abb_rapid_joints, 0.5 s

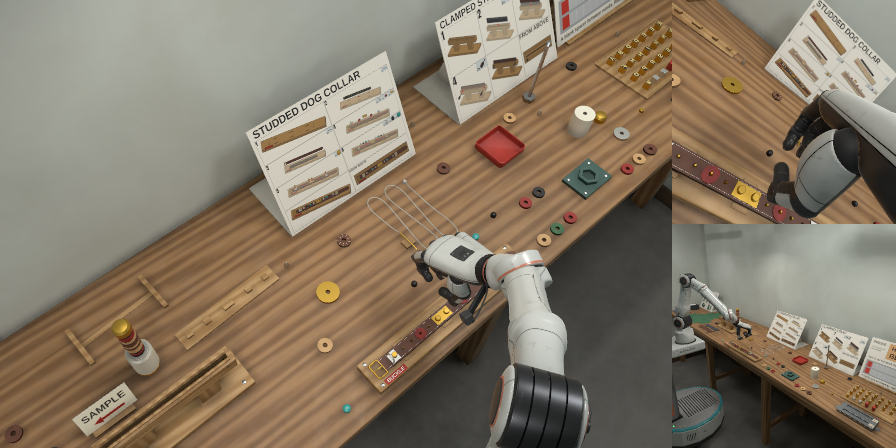R joints 59 10 123 49 46 -115, 430 -353 106, 7 -1 -100, 100 -4 7, 10, tips 24 45 154, 25 89 156, 9 61 105, -14 57 93, -30 56 84. Torso joints 513. Base. Camera 118 238 1361, 39 -36 -85, -68 -73 0
MoveAbsJ [59.3,9.6,122.9,48.8,45.7,-115.4], vmax, fine, tool0;
g_MoveTo 9.5;
Set_thumb [24.3,44.5,154.3];
Set_index [24.8,89.2,156.5];
Set_middle [8.7,61.4,105.3];
Set_ring [-14.4,57.4,93.4];
Set_little [-30.2,55.8,84.3];
Set_torso [512.6];
Set_base [0.0,0.0,0.0];

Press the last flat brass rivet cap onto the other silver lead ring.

MoveAbsJ [59.4,9.7,122.8,48.7,45.8,-115.4], vmax, fine, tool0;
g_MoveTo 9.8;
Set_index [24.6,88.8,155.7];
Set_middle [8.3,62.2,105.1];
Set_ring [-14.5,57.3,93.6];
Set_little [-29.8,55.8,84.3];
Set_base [-5.6,-124.2,-0.1];
